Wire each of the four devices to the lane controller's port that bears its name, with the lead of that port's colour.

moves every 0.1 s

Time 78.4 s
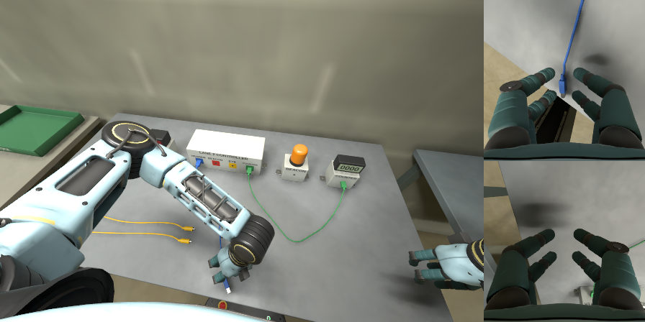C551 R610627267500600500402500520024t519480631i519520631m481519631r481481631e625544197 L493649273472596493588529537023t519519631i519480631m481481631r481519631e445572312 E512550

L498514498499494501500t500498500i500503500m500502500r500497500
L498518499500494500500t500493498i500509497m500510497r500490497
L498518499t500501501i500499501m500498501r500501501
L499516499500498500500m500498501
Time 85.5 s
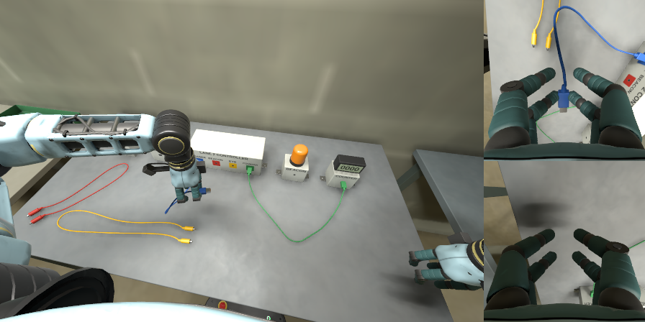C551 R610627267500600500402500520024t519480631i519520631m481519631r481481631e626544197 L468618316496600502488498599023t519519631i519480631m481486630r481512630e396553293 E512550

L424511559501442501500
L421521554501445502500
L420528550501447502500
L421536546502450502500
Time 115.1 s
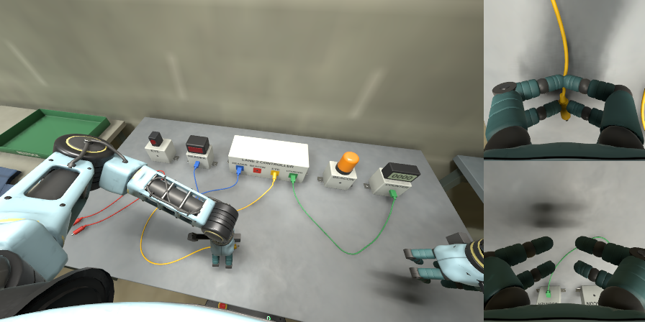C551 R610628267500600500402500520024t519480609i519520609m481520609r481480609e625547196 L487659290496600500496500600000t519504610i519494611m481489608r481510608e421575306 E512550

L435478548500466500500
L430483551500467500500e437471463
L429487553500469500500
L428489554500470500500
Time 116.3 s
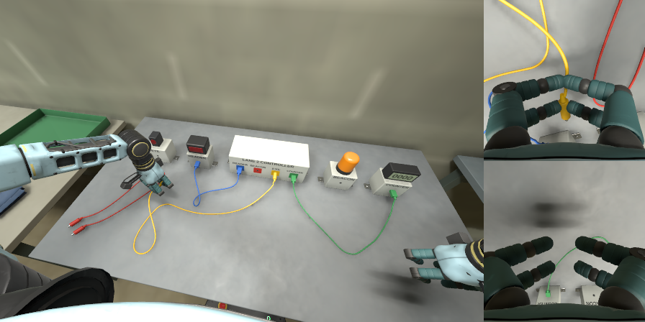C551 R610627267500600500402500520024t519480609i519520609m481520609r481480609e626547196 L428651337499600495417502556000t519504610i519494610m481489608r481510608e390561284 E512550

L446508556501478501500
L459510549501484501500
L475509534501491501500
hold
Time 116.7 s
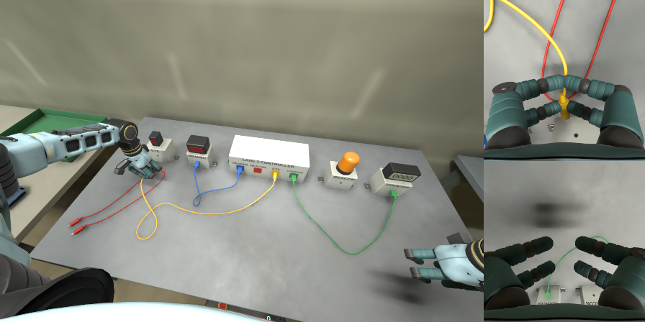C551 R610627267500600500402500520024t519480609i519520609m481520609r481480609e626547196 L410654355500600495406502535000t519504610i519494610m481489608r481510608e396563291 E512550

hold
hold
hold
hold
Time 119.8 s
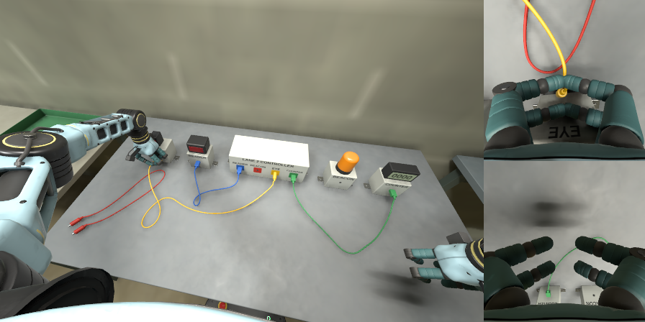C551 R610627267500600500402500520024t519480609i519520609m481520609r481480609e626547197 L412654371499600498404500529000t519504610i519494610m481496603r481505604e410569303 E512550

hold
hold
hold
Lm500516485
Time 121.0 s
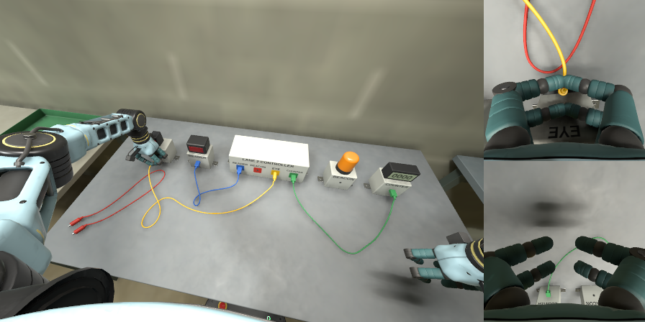C551 R610627267500600500402500520024t519480609i519520609m481520609r481480609e626547197 L412654371499600498404500529000t519504610i519494610m481496603r481505605e410569303 E512550

hold
hold
hold
L500499498i500526469
L499498494498501500500t500487485i500520477m500511490r500488488
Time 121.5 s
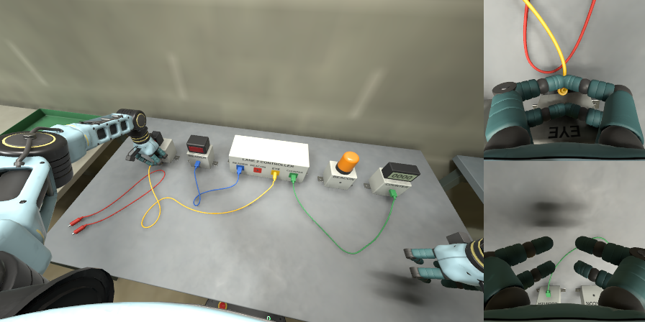C551 R610627267500600500402500520024t519480609i519520609m481520609r481480609e626547197 L412654371499600498404500529000t519504610i519494610m481496603r481505605e410569303 E512550

L499496491498495500500t500501494i500504491m500498500r500501498
L499495488498489500500t500513499i500489498m500486505r500513504
L499493487499488500500t500515500i500485499m500485505r500515504
L499492486t500514502r500512504
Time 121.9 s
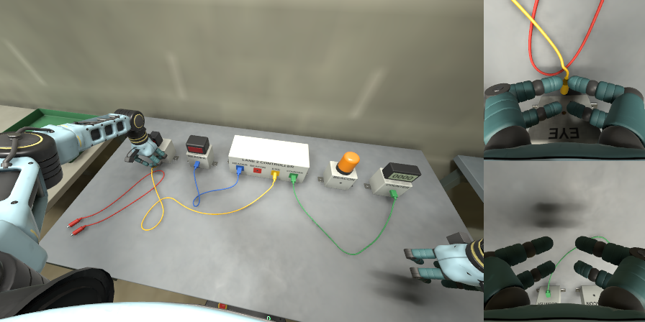C551 R610627267500600500402500520024t519480609i519520609m481520609r481480609e626547196 L412653368499600496403500523005t519511608i519490607m481490606r481511606e406567299 E512550

Lt500506501i500493501
L500496494t500501500
hold
hold
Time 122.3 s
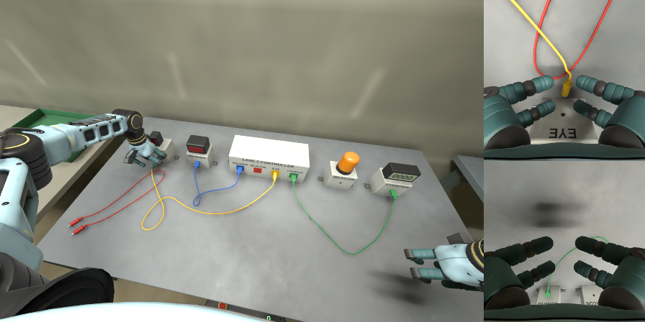C551 R610627267500600500402500520024t519480609i519520609m481520609r481480609e626547196 L412652365500600496402500518023t519520609i519480609m481481609r481520609e404566298 E512550

hold
hold
hold
hold
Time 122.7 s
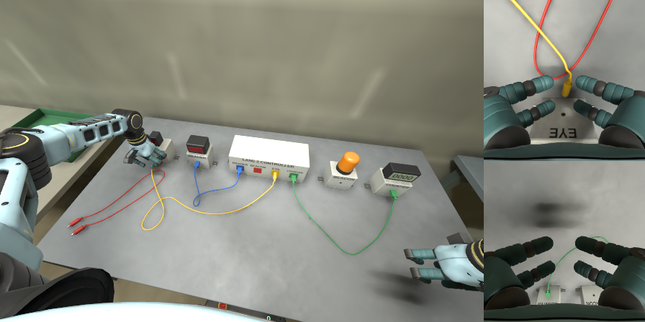C551 R610627267500600500402500520024t519480609i519520609m481520609r481480609e626547196 L412652365500600496402500518023t519520609i519480609m481480609r481520609e403566298 E512550

L497507499500505501500
L494515500500510501500
L493522500500514501500
L493525500500515500500
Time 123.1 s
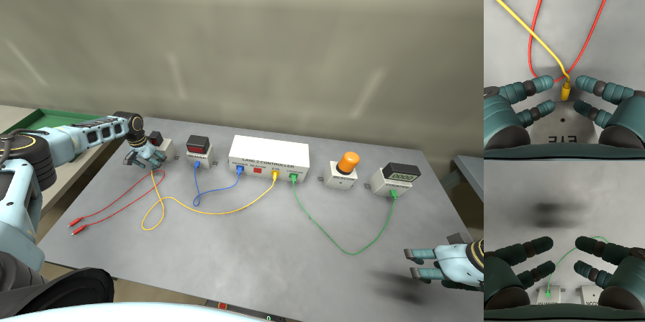C551 R610627267500600500402500520024t519480609i519520609m481520609r481480609e626547196 L411654365499600496403500524023t519520609i519480609m481480609r481520609e405567298 E512550

L496524500
L498521499
L499516499501503500500e509507504
L499511499
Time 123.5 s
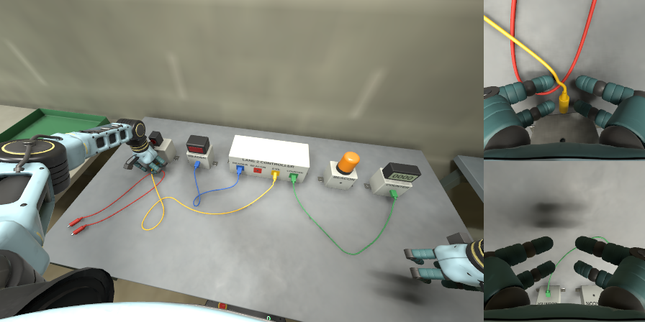C551 R610627267500600500402500520024t519480609i519520609m481520609r481480609e626547196 L410662366499600496406500534023t519520609i519480609m481480609r481520609e408572300 E512550

L499507499
hold
L500501499
hold
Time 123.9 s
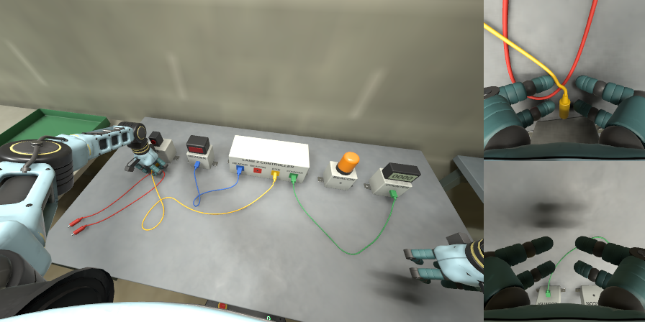C551 R610627267500600500402500520024t519480609i519520609m481520609r481480609e626547196 L409664366499600496406500535023t519520609i519480609m481480609r481520609e409572300 E512550

hold
hold
Lt500495500i500505501m500504501r500495500
hold
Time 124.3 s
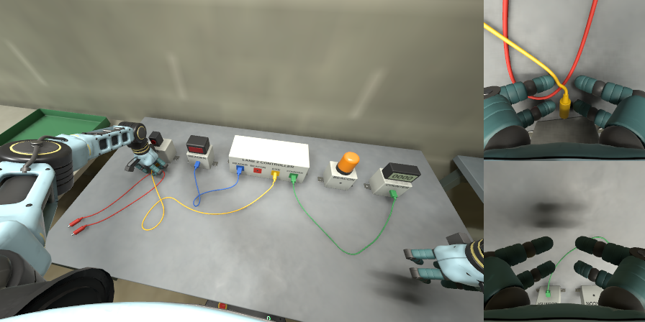C551 R610627267500600500402500520024t519480609i519520609m481520609r481480609e626547196 L409664366499600496406500535019t519518609i519482609m481482609r481518609e409572300 E512550

L500498499t500495500i500505500m500505500r500495500
Lt500495500i500505500m500505500r500495500
Lt500495500i500505500m500505500r500495500
Lt500495500i500505500m500505500r500497500
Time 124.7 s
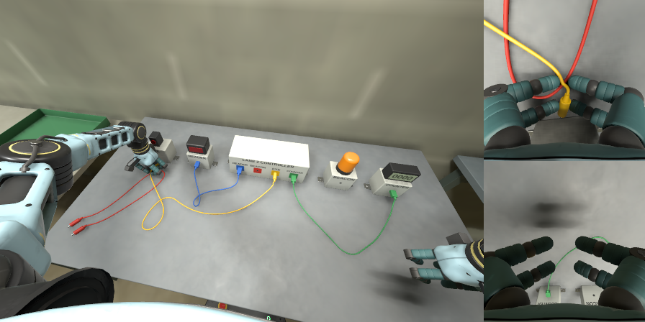C551 R610627267500600500402500520024t519480609i519520609m481520609r481480609e626547196 L409664366498600496406500535007t519511609i519488609m481486610r481514610e409572300 E512550

Lt500495500i500505500m500500499r500500499
Lt500495500i500505500m500499499
Lt500495500i500506500r500500499
Lt500495500i500506499
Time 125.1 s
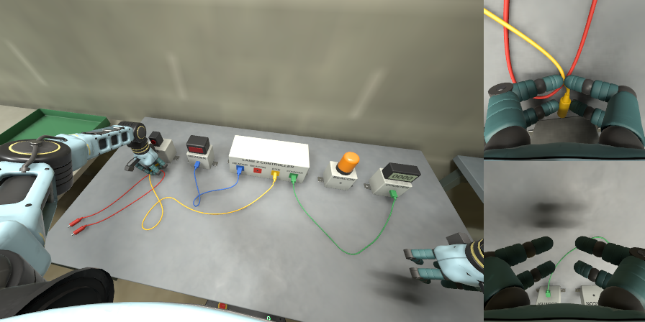C551 R610627267500600500402500520024t519480609i519520609m481520609r481480609e626547196 L409664366498600496406500535000t519507610i519491611m481485609r481514609e409572300 E512550

Lt500496497i500506495m500506497r500494497
Lt500489490i500517484m500517487r500483487
Lt500484483i500524473m500524477r500476477
Lt500483482i500524471m500524474r500476474
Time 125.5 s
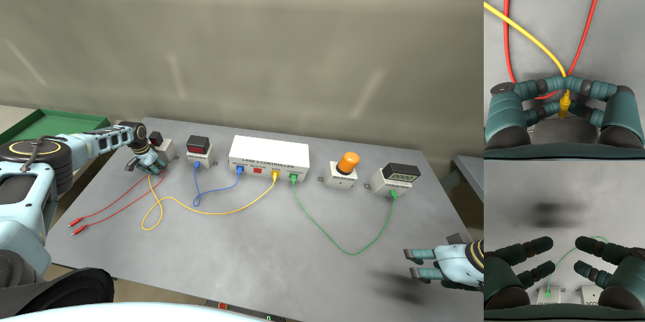C551 R610627267500600500402500520024t519480609i519520609m481520609r481480609e626547196 L410664366498600496406500535000t519505608i519494609m481489608r481511608e409572300 E512550

hold
Lt500484484i500523473
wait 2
L500489496500496500500
L500478490500491500500
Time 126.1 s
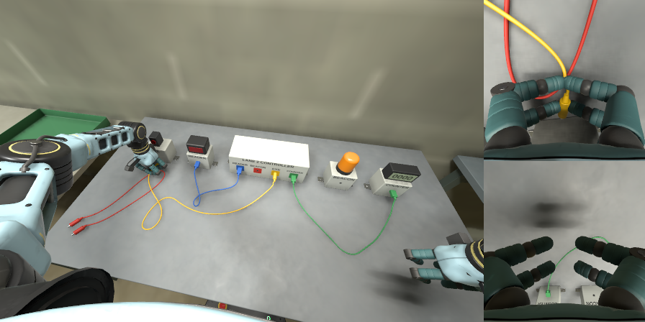C551 R610627267500600500402500520024t519480609i519520609m481520609r481480609e626547196 L409664366498600496406500535000t519505608i519494608m481489608r481511608e409572300 E512550

L501469480500483500500
L502468471501478500500
L504477473501477500500
L505489481500480500500
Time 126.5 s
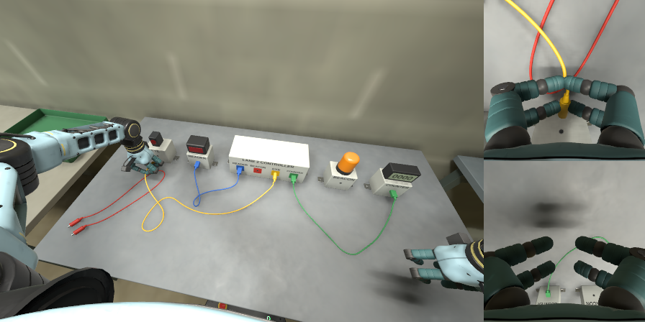C551 R610627267500600500402500520024t519480609i519520609m481520609r481480609e626547196 L410655359499600497401499516000t519505608i519494608m481489608r481511608e399565293 E512550

L505497490500486499500
hold
hold
hold
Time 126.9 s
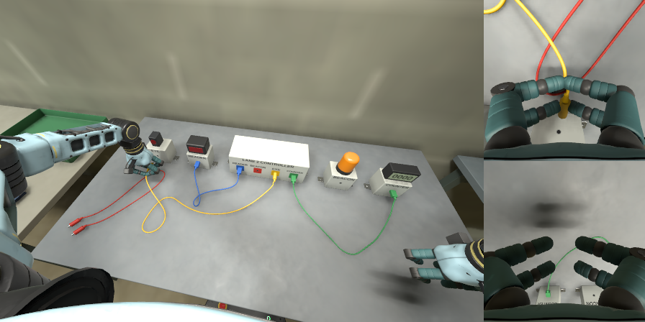C551 R610627267500600500402500520024t519480609i519520609m481520609r481480609e626547196 L411654357499600497400500504000t519505608i519494608m481489608r481511608e397564292 E512550

hold
hold
hold
hold
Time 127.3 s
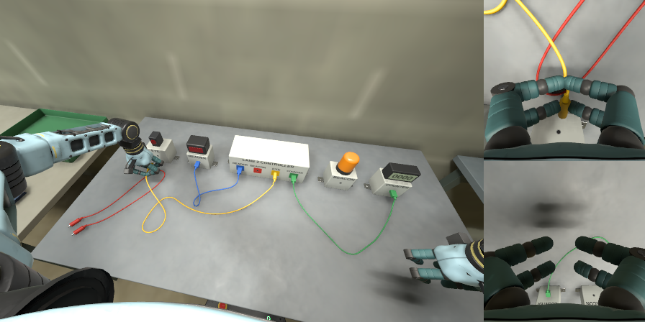C551 R610627267500600500402500520024t519480609i519520609m481520609r481480609e626547196 L411654357500600497400500504000t519505608i519494608m481489608r481511608e397564292 E512550

L502499510501501500500
L504499519502501500500
L505499523
L504500520
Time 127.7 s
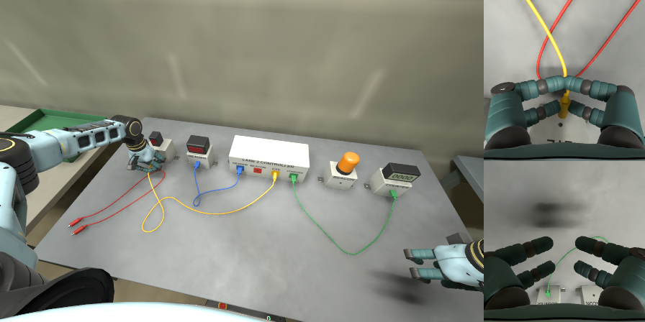C551 R610627267500600500402500520024t519480609i519520609m481520609r481480609e626547196 L412654362500600498400500505000t519505608i519494608m481489608r481511608e400565295 E512550

L503502515
L502503511
L502502509
L501500507
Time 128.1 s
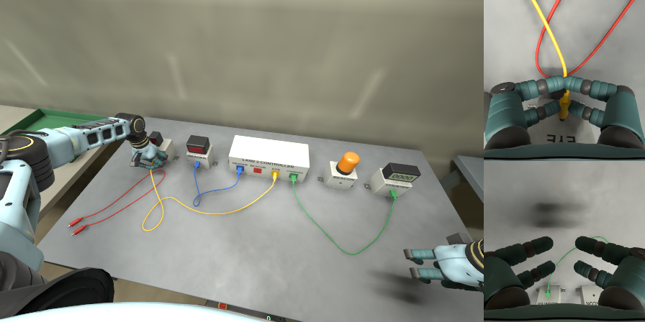C551 R610627267500600500402500520024t519480609i519520609m481520609r481480609e626547196 L413655366500600498400500505000t519505608i519494608m481489608r481511608e404567298 E512550

L501499505
hold
hold
hold
hold
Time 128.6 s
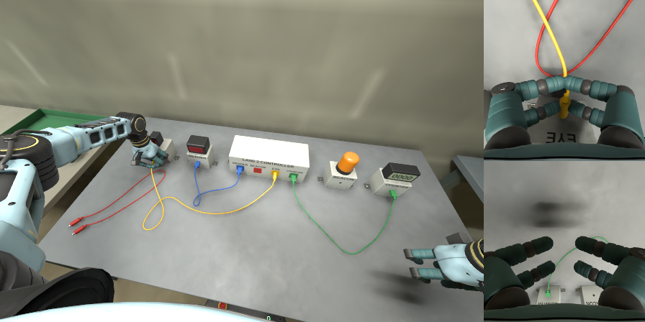C551 R610627267500600500402500520024t519480609i519520609m481520609r481480609e626547197 L413655367500600499400500505000t519505608i519494608m481489608r481511608e405568299 E512550

L501499503
L501499505
L502499507
L502500509
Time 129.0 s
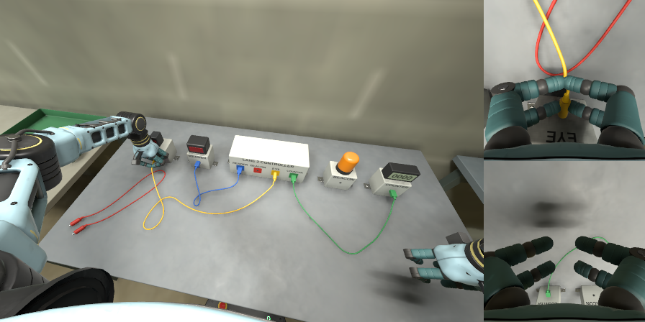C551 R610627267500600500402500520024t519480609i519520609m481520609r481480609e626547197 L413655368500600499400500505000t519505608i519494608m481489608r481511608e406568300 E512550

L502500510
L502500511
hold
hold
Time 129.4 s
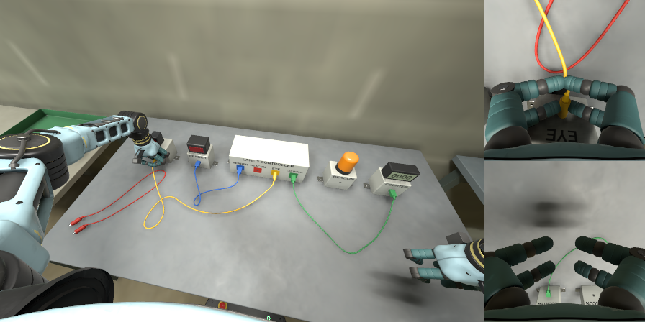C551 R610627267500600500402500520024t519480609i519520609m481520609r481480609e626547198 L413655370500600499400500505000t519505608i519494608m481489608r481511608e408569302 E512550

hold
hold
L500499502e501495502
L500499498e496492498
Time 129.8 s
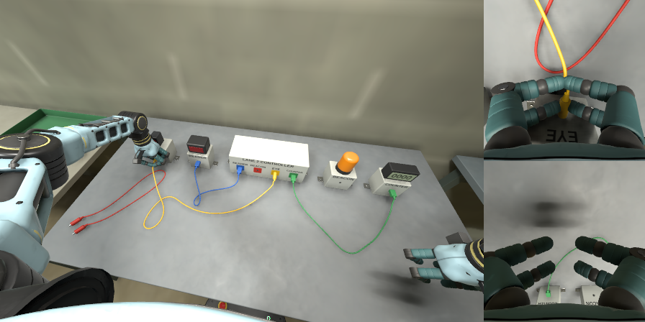C551 R610627267500600500402500520024t519480609i519520609m481520609r481480609e626547198 L413655370500600499400500505000t519505608i519494608m481489608r481511608e408569302 E512550

L500499497e495494498
hold
L500499498
hold
hold
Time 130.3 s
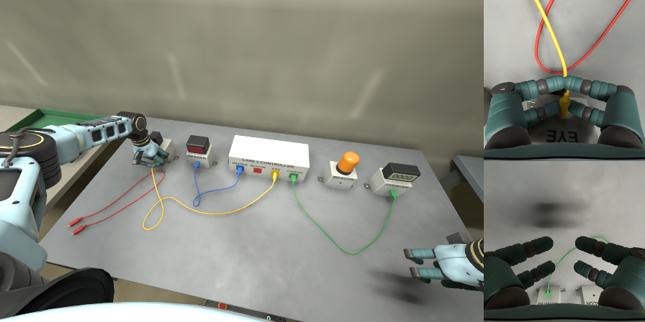C551 R610627267500600500402500520024t519480609i519520609m481520609r481480609e626547196 L413655368500600499400500505000t519505608i519494608m481489608r481511608e406567300 E512550

hold
hold
L500499498
L499498497
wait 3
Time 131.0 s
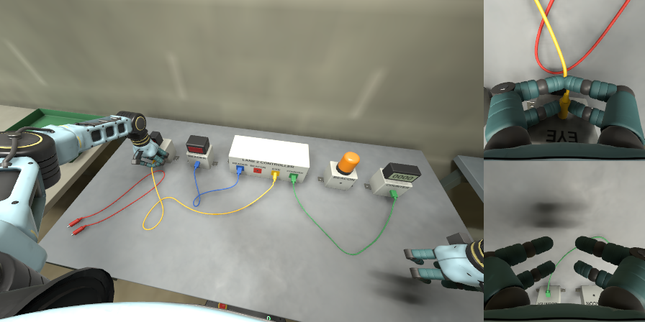C551 R610627266500600500402500520024t519480609i519520609m481520609r481480609e626547195 L413655368500600499400500505000t519505608i519494608m481489608r481511608e406567299 E512550

hold
Lt500487486i500520477m500521478r500479478
L500499498t500497494i500509489m500512489r500488489
Lt500510500i500493499m500498499r500502499
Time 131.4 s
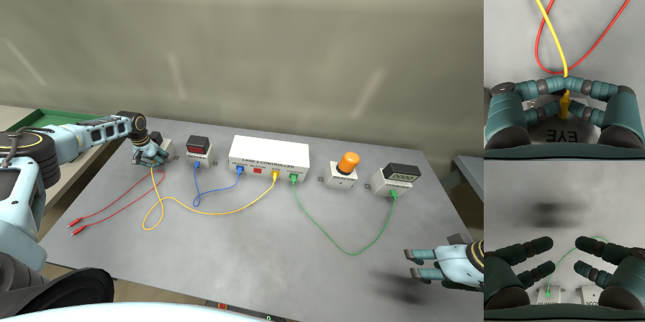C551 R610627266500600500402500520024t519480609i519520609m481520609r481480609e625547195 L413655368500600499400500505000t519506607i519494608m481488608r481512608e406567299 E512550

Lt500514502i500486501m500492501r500508501
L500498498t500515503i500484502m500491501r500509501
L499495497t500512502i500490502r500508501
L494485488500497500500t500503501i500496501m500497501r500503501
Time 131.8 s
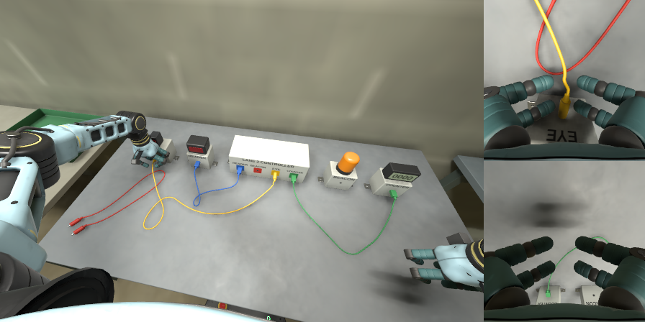C551 R610627267500600500402500520024t519480609i519520609m481520609r481480609e626547196 L413654368500600499400500505026t519522609i519480609m481480609r481521609e406567300 E512550

L487474475500492500500t500499500
L477470459500478500500t500497500r500499500
L469472447500463500500
L463479441500451499500
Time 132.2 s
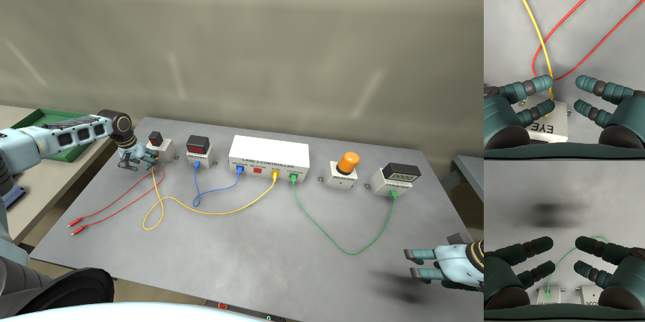C551 R610627267500600500402500520024t519480609i519520609m481520609r481480609e626547196 L406646356499600499402499481024t519520609i519480609m481480609r481520609e395561290 E512550

L461486440499444499500
L461493441499442499500
L461498443499441499500
L461501444499441499500
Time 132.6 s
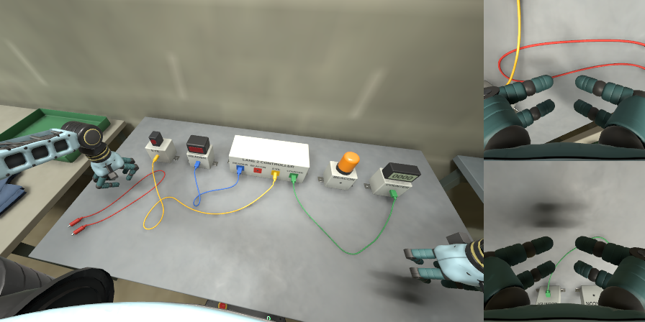C551 R610627267500600500402500520024t519480609i519520609m481520609r481480609e626547196 L395644339501600499430500429024t519520609i519480609m481480609r481520609e384558272 E512550

L461504445499441499500
L462506447499441499500
L463509449499441499500e492496454
L465511452499441499500e495497457
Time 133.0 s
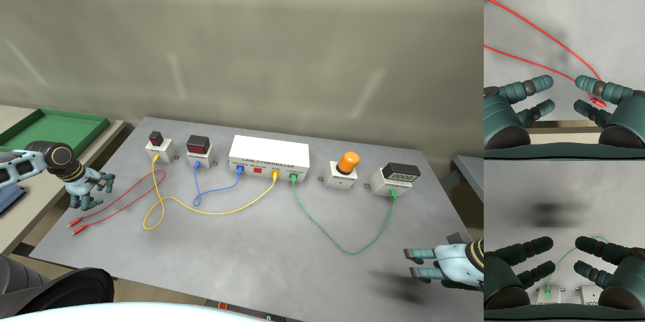C551 R610627267500600500402500520024t519480609i519520609m481520609r481480609e626547197 L383646324502600500485500401024t519520609i519480609m481480609r481520609e379556257 E512550

L467514454500441499500e497499460
L470517458500441499500
L473519463500442499500
L479520471500448499500
